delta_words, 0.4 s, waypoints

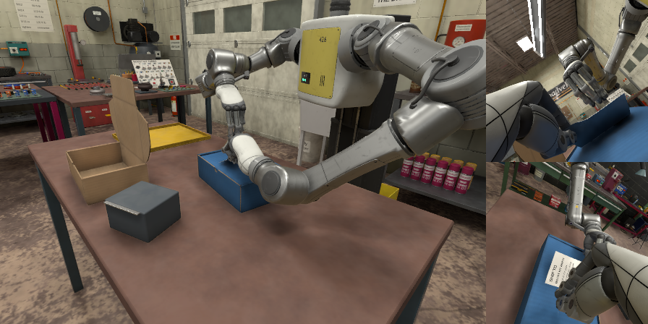R -14 244 836, 5 100 2, 30 0 -95, 0, tips 17 42 134, 25 53 135, 7 54 135, -11 56 132. L -27 275 704, -45 54 71, 29 84 -45, 0, tips 18 -47 132, 18 -56 135, 7 -49 68, -11 -46 60. Base. Camera 383, 0 38 93, 100 -1 0

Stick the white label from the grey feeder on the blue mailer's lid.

R right 6 down 4 near 10 ccw 1t501502499i501502500m500500500r500500500 L right 2 down 1 near 4 tipaway 0t501471485i508538476m500500500r500501500 B500500500
